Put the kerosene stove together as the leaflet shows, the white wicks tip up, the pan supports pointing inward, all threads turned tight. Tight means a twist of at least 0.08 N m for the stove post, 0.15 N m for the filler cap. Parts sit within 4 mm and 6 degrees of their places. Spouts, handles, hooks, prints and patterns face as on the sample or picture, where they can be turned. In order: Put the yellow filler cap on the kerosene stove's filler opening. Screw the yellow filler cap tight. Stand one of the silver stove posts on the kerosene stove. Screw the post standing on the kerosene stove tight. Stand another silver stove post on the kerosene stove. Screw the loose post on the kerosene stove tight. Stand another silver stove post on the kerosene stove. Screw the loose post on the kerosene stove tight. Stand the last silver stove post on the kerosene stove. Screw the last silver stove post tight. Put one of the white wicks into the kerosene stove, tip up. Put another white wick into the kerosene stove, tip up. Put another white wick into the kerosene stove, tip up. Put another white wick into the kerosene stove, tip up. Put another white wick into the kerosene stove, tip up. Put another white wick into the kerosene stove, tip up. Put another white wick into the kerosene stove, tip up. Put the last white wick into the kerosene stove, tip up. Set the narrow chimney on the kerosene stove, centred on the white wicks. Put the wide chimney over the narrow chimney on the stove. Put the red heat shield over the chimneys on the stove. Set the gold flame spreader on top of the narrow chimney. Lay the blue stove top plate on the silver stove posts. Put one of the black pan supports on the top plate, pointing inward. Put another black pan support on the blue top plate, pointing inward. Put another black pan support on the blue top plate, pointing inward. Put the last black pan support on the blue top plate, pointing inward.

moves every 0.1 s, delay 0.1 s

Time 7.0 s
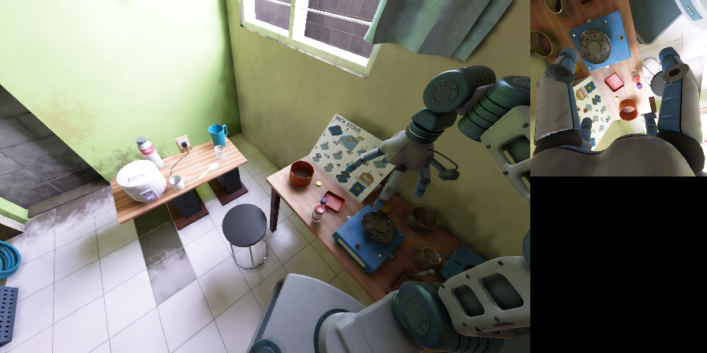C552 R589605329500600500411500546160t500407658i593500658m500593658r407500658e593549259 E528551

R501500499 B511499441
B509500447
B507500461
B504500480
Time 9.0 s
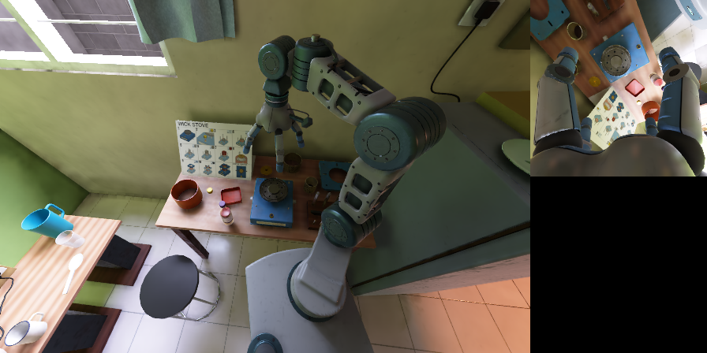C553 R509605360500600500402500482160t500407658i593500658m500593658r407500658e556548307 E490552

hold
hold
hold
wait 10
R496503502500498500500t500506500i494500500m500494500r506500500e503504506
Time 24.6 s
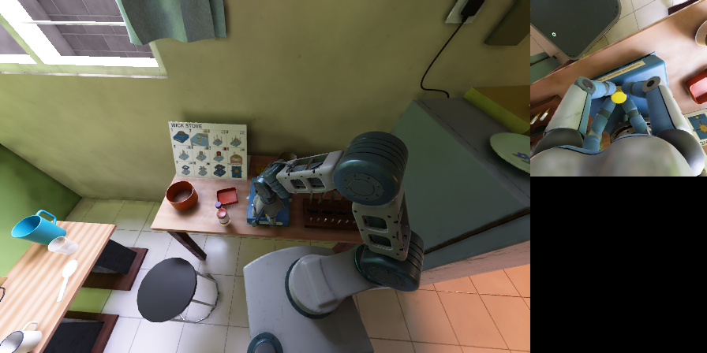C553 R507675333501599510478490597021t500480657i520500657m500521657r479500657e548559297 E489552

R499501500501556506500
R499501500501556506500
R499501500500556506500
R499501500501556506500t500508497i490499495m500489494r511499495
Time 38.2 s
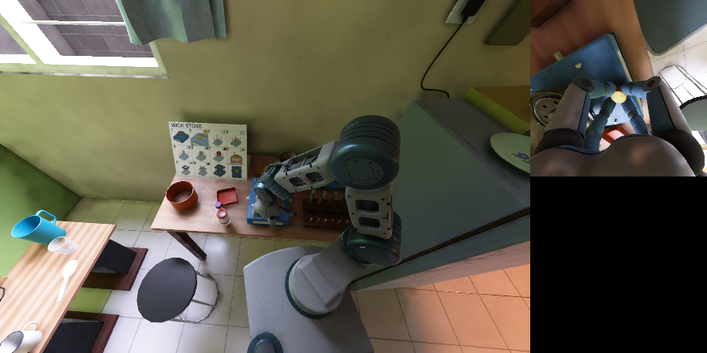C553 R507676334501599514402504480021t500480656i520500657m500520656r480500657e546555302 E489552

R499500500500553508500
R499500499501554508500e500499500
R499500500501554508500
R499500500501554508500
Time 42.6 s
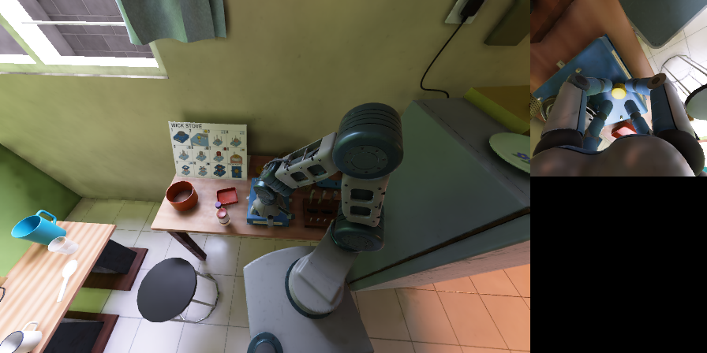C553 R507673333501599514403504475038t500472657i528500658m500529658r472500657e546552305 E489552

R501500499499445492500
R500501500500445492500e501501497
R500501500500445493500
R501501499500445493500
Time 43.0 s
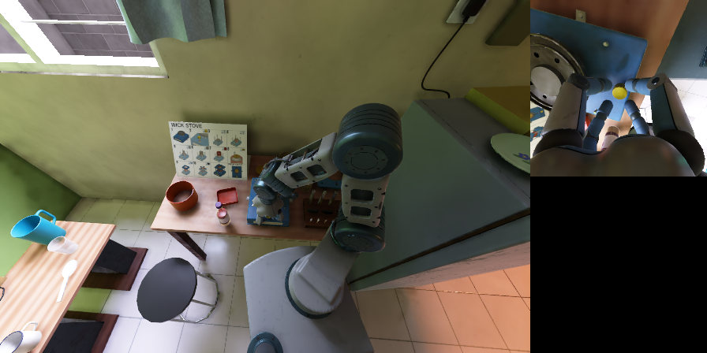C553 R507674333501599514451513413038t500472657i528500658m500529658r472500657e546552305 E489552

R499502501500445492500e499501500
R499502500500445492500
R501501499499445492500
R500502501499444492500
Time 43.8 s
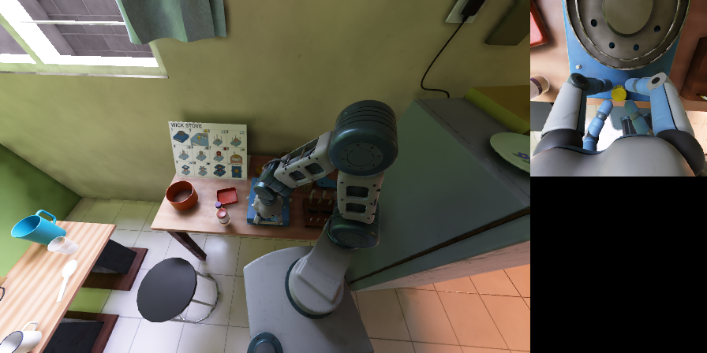C553 R507674333501599514573509432037t500472657i528500658m500528658r472500657e544551307 E489552

hold
R500502500500503501500t500506500i495500500m500494499r505500500
R500504500500506501500t500510500r510500500e499504497
R500504500500510501500t500505500i495500500m500494500e500505495
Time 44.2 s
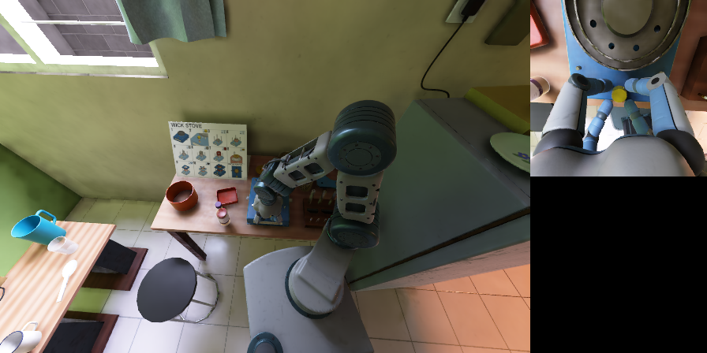C553 R507675333501599514571509430033t500475657i526500658m500526657r474500657e544552307 E489552

R501501499501516502500t500505500i495500500m500496500r504500500
R500500500501532505500t500500499i495500500m500496500
R500500500500546507500t500503499i497500499m500497499r503500499
R500500500500553508500t500507496i490500495m500490495r511500495
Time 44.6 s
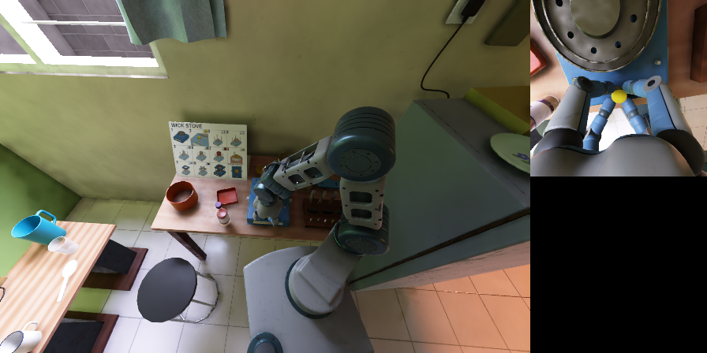C553 R507676333501599514542513410024t500479658i522500658m500522658r479500657e544553305 E489552

R500500500500554508500t500512495i483500491m500484492r519500491
R500500500500555508500t500513493i481500489m500482490r520500489
R500500500500553507500t500513494i482500490
R500500499500546506500r519500490
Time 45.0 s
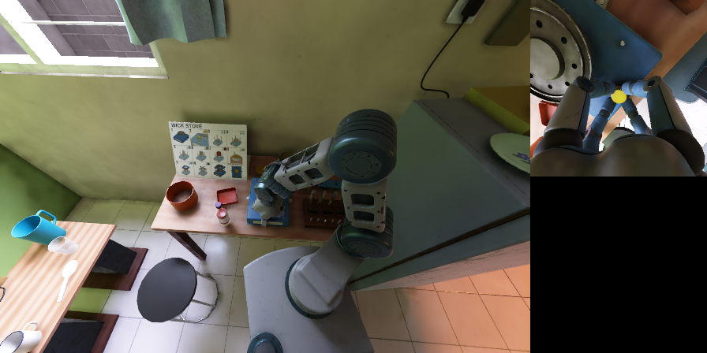C553 R507676334500599514464513408021t500480657i521500657m500520656r481500657e545554305 E489552

R500499499500539505500
R500499499500536505500
R500499499501535505500
R500499499501535505500
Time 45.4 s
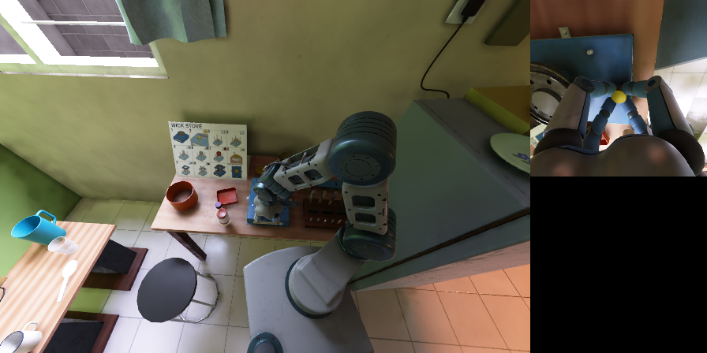C553 R507676333501599514418509443021t500480657i520500656m500520656r481500657e545555304 E489552

R499499499500534506500
R499499499500534506500i484500492m499483491r520500489
R499499499500534506500
R499499499500535505500
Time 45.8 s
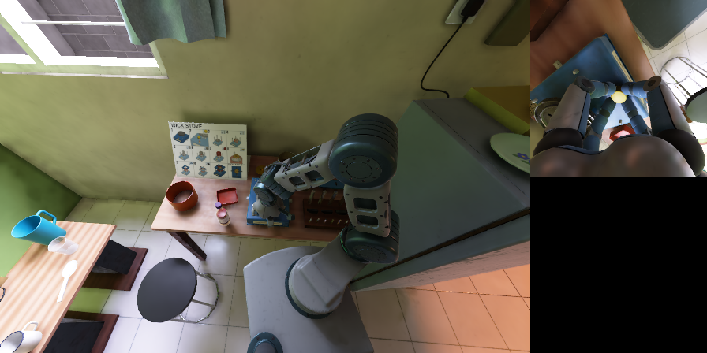C553 R507676333501599514401502490021t500480657i520500656m500520657r480500657e545555303 E489552

R499499499501535505500
R499499499501534505500e500498502
R499499499501534506500m499482491r521500489
R499499500500534506500t500511495i484500493m499482490r521500488
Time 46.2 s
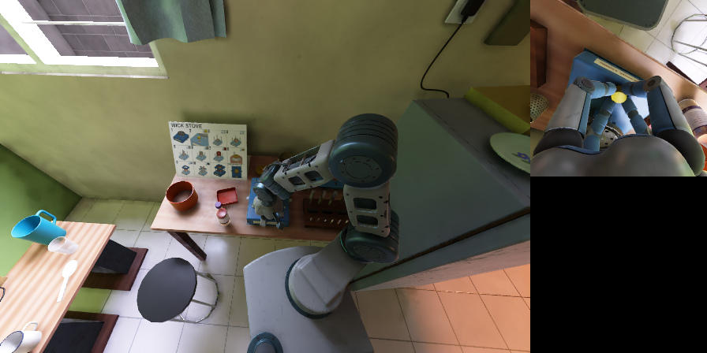C553 R507676333502599514408496539021t500481656i520500656m500521657r480500657e545555303 E489552

R499499500501535506500m498482490
R499499500501535505500m498481490
R499499500501535505500m498481490e500498500
R499499500501534506500i484500492m498481490
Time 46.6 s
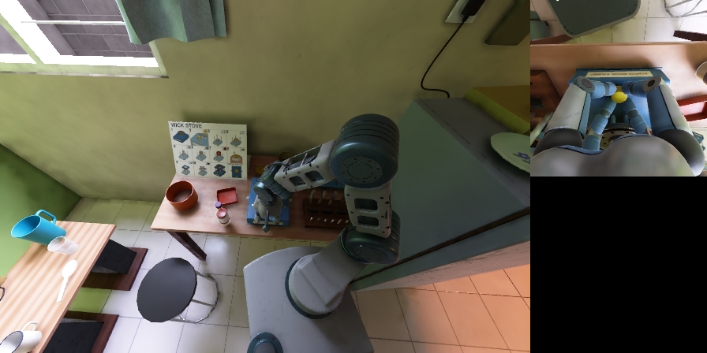C553 R507676333501599513440490579021t500481656i520500656m500521657r481500657e545555303 E489552

R498499500501534506500m498481490
R498499500501535505500m498481490
R498499500501535505500m498481490e500499500
R499499500501534505500m498481490
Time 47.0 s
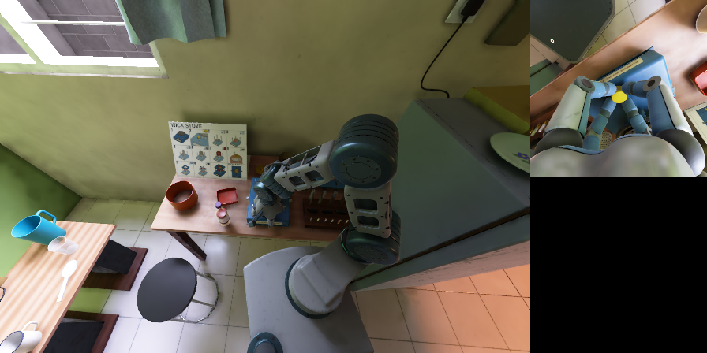C553 R507676333501599513487487598021t500481656i521500657m500521657r481500657e545555303 E489552

R499499500501534506500m498480489
R499499500501535505500m498480489e500498500
R499499501501535505500m498480489
R499499501501535505500t500510496i483500491m498480489
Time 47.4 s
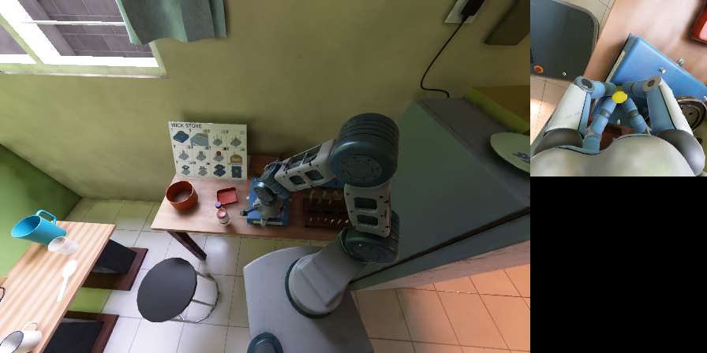C553 R507676333501599513537488592021t500481656i521500657m500521657r481500657e545555303 E489552

R499498501502535505500m498480489
R499499501502534505500m497480489e500499499
R499499501501534505500m497480489
R499498501501535505500m497480489
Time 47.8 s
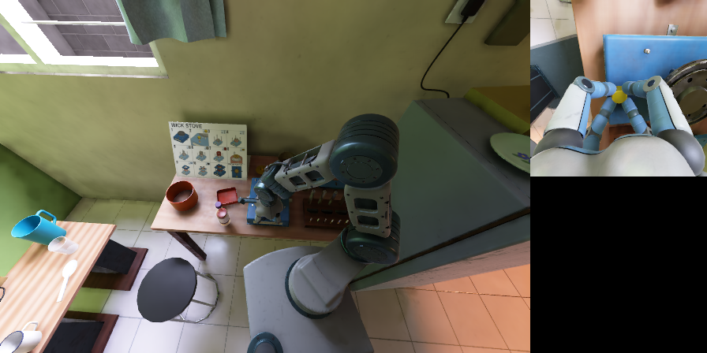C553 R507676333500599513578491563021t500481656i521500657m500521657r481500656e545555303 E489552

R499498501501535505500m497480489
R499499501501535504500m497480489
R500498501501535504500i482501491m497480489
R500498501501535505500i482501491m497480489
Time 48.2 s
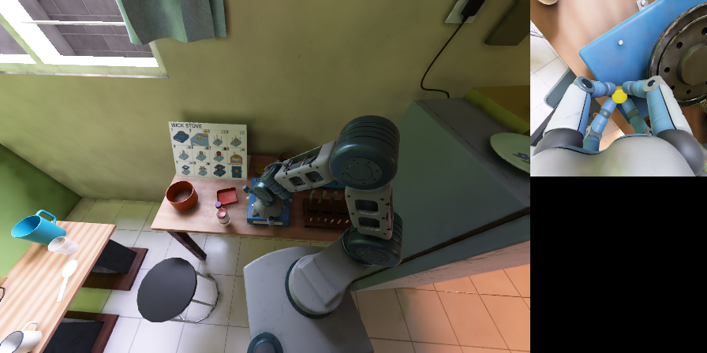C553 R507676333501599513599497516021t500481656i521500657m500521657r482500656e546556303 E489552

R500499501501532505500i482501491m497480489r519501490
R500498501501521503500i482501491m497480489r519501490
Ri481501490m497481489r519501490
R500500500500495499500i481501490m497481489r519501490
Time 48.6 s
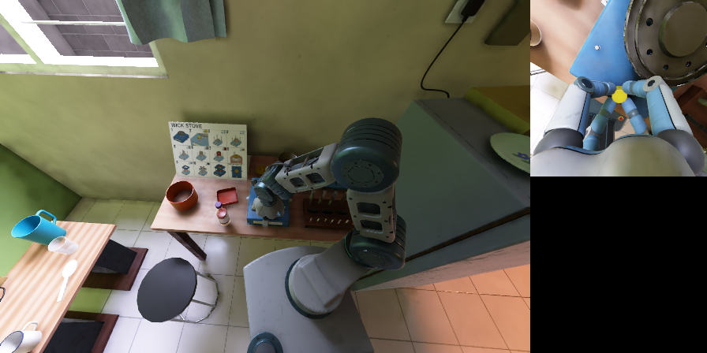C553 R507676333500599513598503481021t500480657i522500657m500521657r482500656e546556302 E489552

Ri481501490m497481489r519501490
Ri481501490m497481489r519501490
Ri481501490m497481490r519501490
R500500500500501500500i481501490m498481490r519501490
R500500500500503500500t499514493i476501486m498476486r523501486
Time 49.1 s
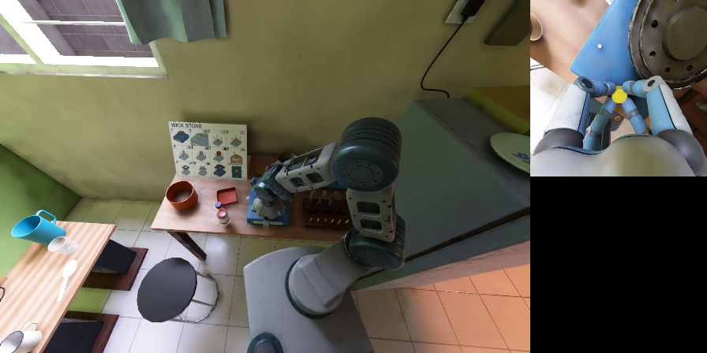C553 R507676333500599513599502487021t500481657i522500657m500520657r482500656e546556302 E489552

R500500500500508501500t500515493i475501486m498475485r525501486
R500500500500510501500i474501485m498475484r525501485
R500500500500508501500m498475485r524501486
R500500500500506500500i474501485m498475485r524501486
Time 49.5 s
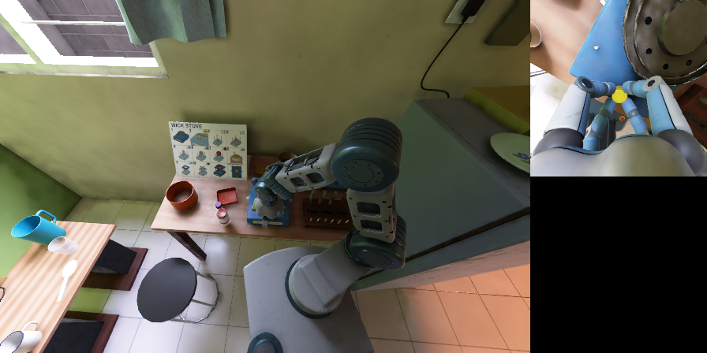C553 R507677333500599513598503479020t500481657i522500657m500520656r482500656e546556302 E489552

Ri474501485m498475485r524501486
Ri474501485m498475485r524501486
Ri474501485m498475485r524501486
Ri474501485m498475485r524501486
Rt500511494i480501489m498481489r519501490
R500499501t500504498i493500497m499493497r506500497
Rt500499500i501500500m500501500r499500500
R500498500t500497500i503500500m500503500r497500500
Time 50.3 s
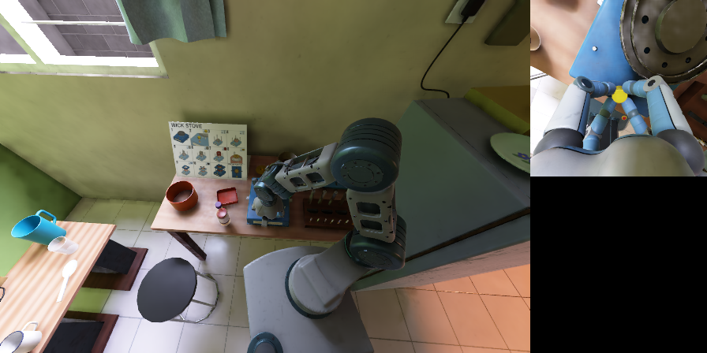C553 R507676333500599512597503476022t500480657i522500657m500521657r481500656e546556302 E489552

R500496500501500500500t500495500i505500500m500505500r495500500
R501488500500495500500t500493500i506500499m500507499r492500500
R502479501499487500500i504500500m500505501
R508472504499473500500r495500501
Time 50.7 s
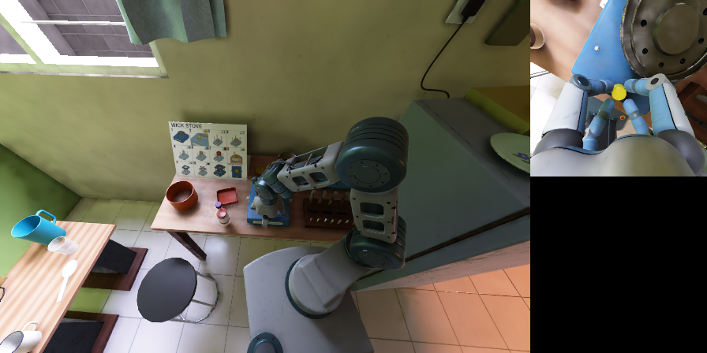C553 R507673333499599513598503481034t500474657i528500657m500527657r475500657e548555301 E489552

R515470506498460500500t500499501m500501501
R522472509498453499500
R527477512498451498500
R530482513498451498500
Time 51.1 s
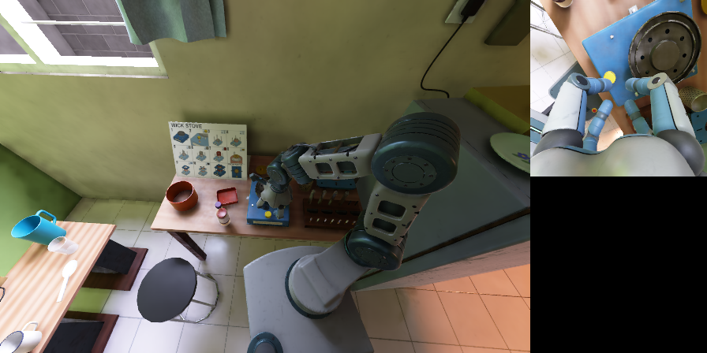C553 R514661336494599509592503538038t500472658i529500658m500529658r472500657e560550297 E489552

R533486514499451497500
R534490515499451497500
R534492515499450497500
R534494515500450497500
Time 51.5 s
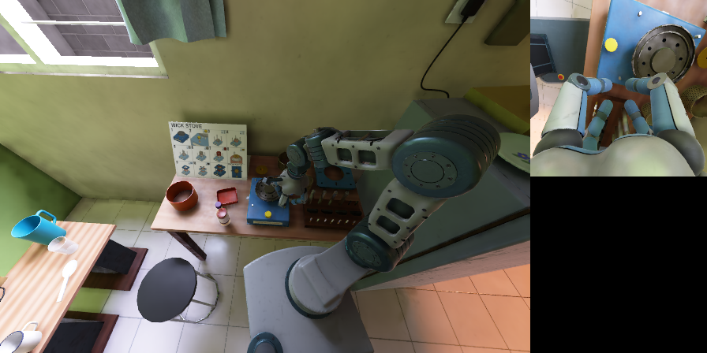C553 R527655342493600502545502589038t500472658i529500658m500529658r472500657e568549295 E489552

R535495515501451497500
R535497515501451497500
R535498515501451497500
R534501515501451497500
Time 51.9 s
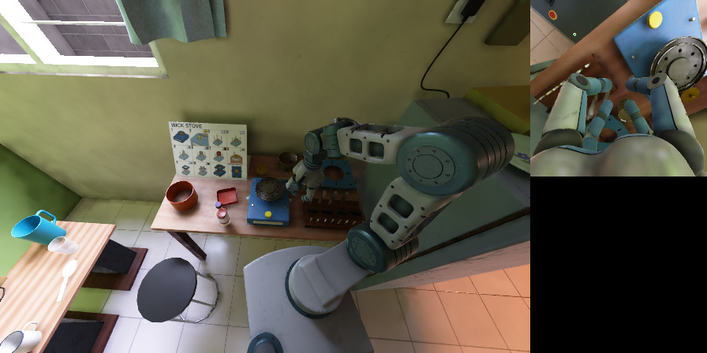C553 R542653348496600499475500597038t500472658i529500658m500529658r472500657e571549295 E489552

R532506514502453498500
R523515510502462498500
R514523506502473498500
R505532502501486499500e496508518
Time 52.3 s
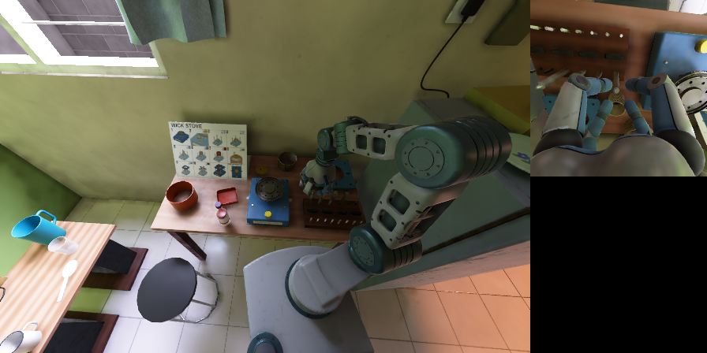C553 R554658354499600500424500565038t500472658i529500658m500529658r472500657e572550297 E489552

R502536501e496511519
R500529500e495510518
R499519500
R499509500
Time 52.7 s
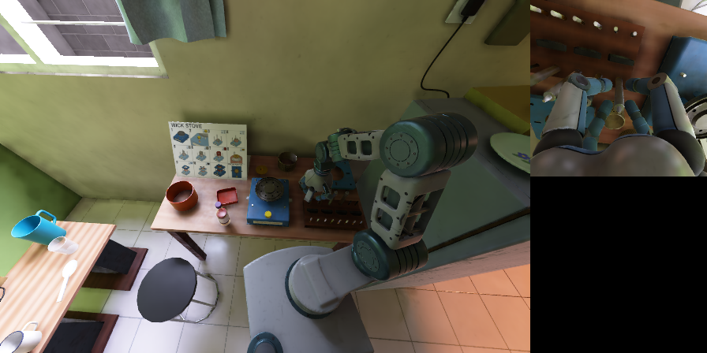C553 R555670354500600500419500559038t500472658i529500658m500529658r472500657e570553305 E489552

hold
hold
R500504499500499500500t500506500i495500500m500494500r505500500
R500508499
R500509500t500506500i495500500r505500500
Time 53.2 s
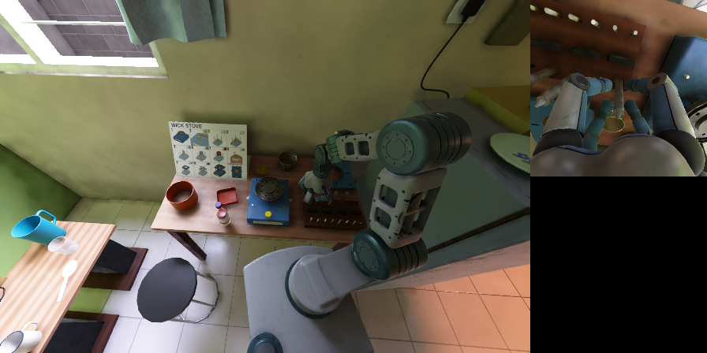C553 R555672354500600500419500559036t500473658i528500658m500528658r472500657e569554307 E489552

R500507500t500506500i495500500m500494500r505500500
R500504500t500506500i495500500m500494500r505500500
Rt500506500i495500500m500494500r505500500
Rt500506500i495500500m500494500r505500500
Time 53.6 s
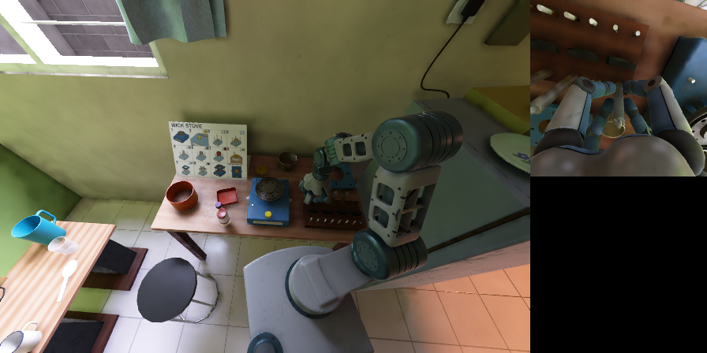C553 R555676354500600500419500559020t500481658i522500658m500520658r478500657e569555309 E489552

Rt500506500i495500500m500494500r505500500
Ri495500500m500494500r505500500
Rt500500499i495500500m500499499r505500500
Ri497500500r503500500
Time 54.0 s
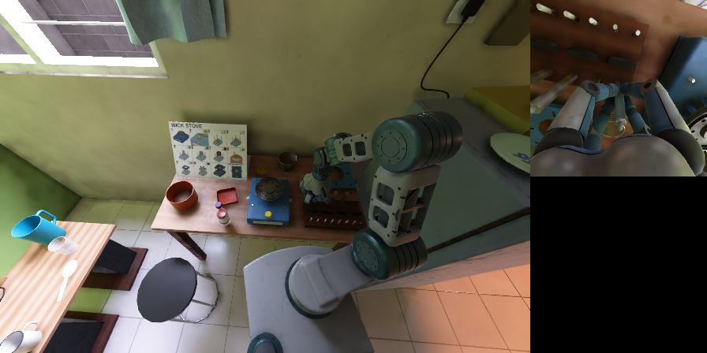C553 R555675354500600500419500559011t500486659i517500658m500517659r484500658e569555309 E489552

Rt500511495i489500494m500485493r511500494
R500499500t500518491i479500487m500474486r521500487
R500497500t500523487i471500480m500467479r529500480
R500491500r528500481
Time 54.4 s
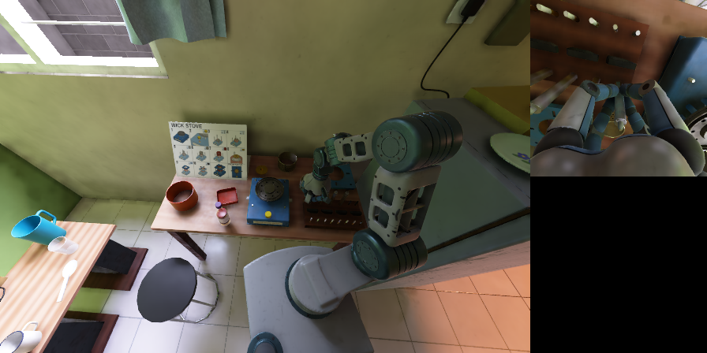C553 R555675354500600500419500559009t500487658i515500658m500515658r486500657e569555309 E489552

R499484500500499500500
R498473501500490500500
R495464502500479500500
R486461506500468500500
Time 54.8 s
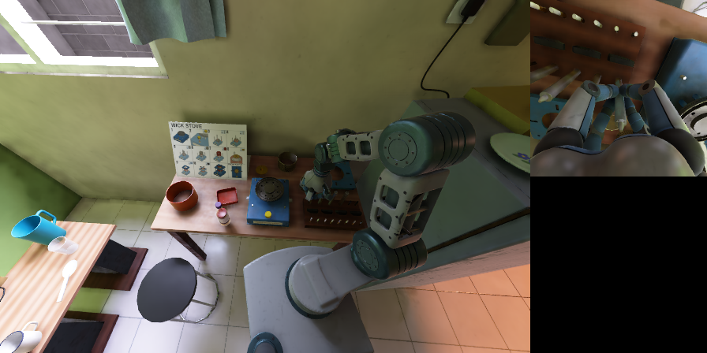C553 R554669354500600500416499554008t500488657i514500657m500515658r486500657e570553305 E489552

R476463510500459499500
R466470515500455499500
R459478517499454500500
R456485519499454500500
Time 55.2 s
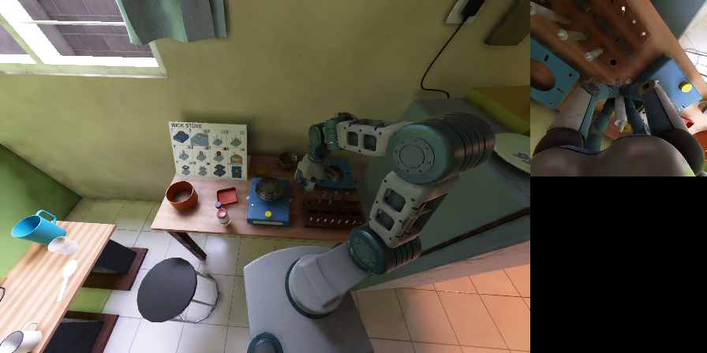C553 R545653358500600501400500502008t500488657i514500657m500515658r486500657e569550301 E489552

R455490520500453500500
R454493520501453500500
R453496520500454500500
R453498520500454500500
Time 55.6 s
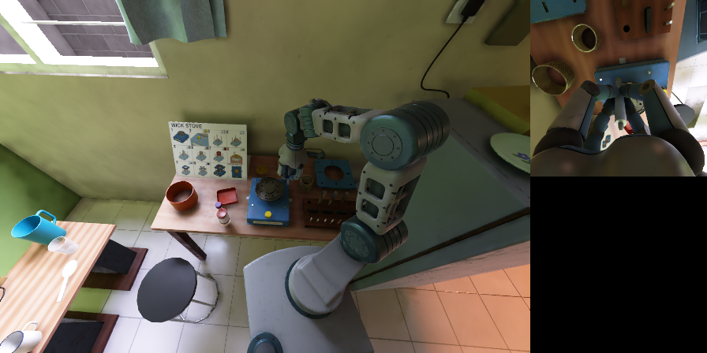C553 R526648366500600500421500438008t500488657i514500657m500515658r486500657e560552310 E489552

R453499520501454500500t500520488e472511524
R454500520501454500500e471514524
R455503519500455500500
R459507517500458501500
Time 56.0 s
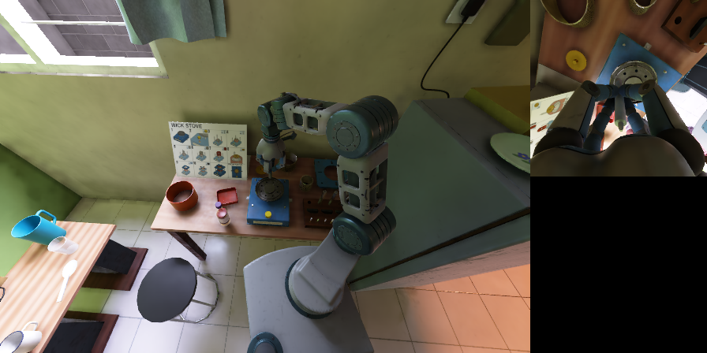C553 R506648374501600500477500403008t500488657i514500657m500515658r486500657e548556321 E489552

R466510514501464501500
R479512509501475501500
R489512505501485500500
R497509502501493500500
